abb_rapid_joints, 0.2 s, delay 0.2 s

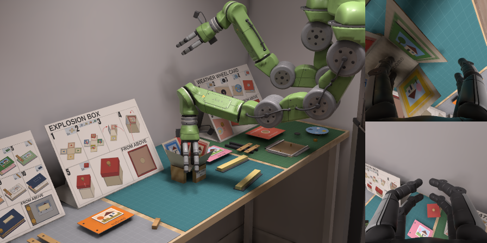R joints 17 -19 96 70 39 -112 125, 579 -338 442, 80 -20 -57, -24 -97 0, 12, tips 18 -14 147, 18 14 147, -18 14 147, -18 -14 147. L joints -27 24 35 40 37 -133 -12, 560 7 77, 0 22 -98, -8 97 21, 126, tips 18 74 147, 18 -73 147, -18 -74 146, -18 74 147. Torso joints 728. Base. Camera 568 1766 833, 1 -95 -32, -100 0 -1
T_ROB_R: MoveAbsJ [16.7,-19.3,96.1,69.8,38.6,-111.7,124.8], vmax, fine, tool0;
T_ROB_R: g_MoveTo 12.4;
T_ROB_R: Set_thumb [18.3,-14.2,146.7];
T_ROB_R: Set_index [18.4,14.1,146.8];
T_ROB_R: Set_middle [-18.4,14.4,147.0];
T_ROB_R: Set_ring [-18.4,-13.9,146.7];
T_ROB_L: MoveAbsJ [-27.1,24.2,35.5,40.1,37.4,-133.0,-11.7], vmax, fine, tool0;
T_ROB_L: g_MoveTo 126.1;
T_ROB_L: Set_thumb [18.2,74.0,146.7];
T_ROB_L: Set_index [18.4,-73.4,146.8];
T_ROB_L: Set_middle [-18.4,-74.4,145.8];
T_ROB_L: Set_ring [-18.4,74.0,146.5];
Set_torso [728.4];
Set_base [0.0,0.0,0.0];

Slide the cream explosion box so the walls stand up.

T_ROB_R: MoveAbsJ [16.8,-19.6,96.6,70.1,38.9,-112.2,125.1], vmax, fine, tool0;
T_ROB_R: g_MoveTo 12.7;
T_ROB_R: Set_thumb [18.3,-14.1,146.6];
T_ROB_R: Set_middle [-18.4,14.1,146.9];
T_ROB_R: Set_ring [-18.4,-13.6,146.9];
T_ROB_L: MoveAbsJ [-27.8,27.0,29.1,38.0,32.2,-127.1,-14.1], vmax, fine, tool0;
T_ROB_L: Set_thumb [18.2,73.8,146.7];
T_ROB_L: Set_index [18.4,-74.0,146.2];
T_ROB_L: Set_middle [-18.4,-72.4,146.6];
T_ROB_L: Set_ring [-18.4,74.2,146.6];
Set_base [0.1,-0.1,0.0];
